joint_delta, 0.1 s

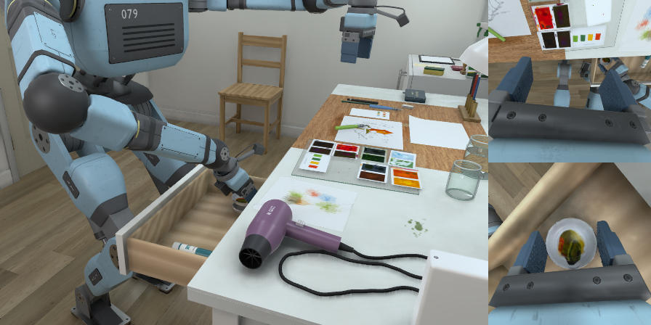R joints 66 28 -111 99 -135 29 -156, 491 -22 50, 20 55 -81, 94 -34 0, 70. L joints 90 35 -83 87 89 -97 52, 666 212 414, 0 0 -100, 0 -100 0, 94. Torso joints 253. Camera 1027 -843 570, -51 76 -40, 83 56 3

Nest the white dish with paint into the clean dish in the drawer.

R492496499489495494499499
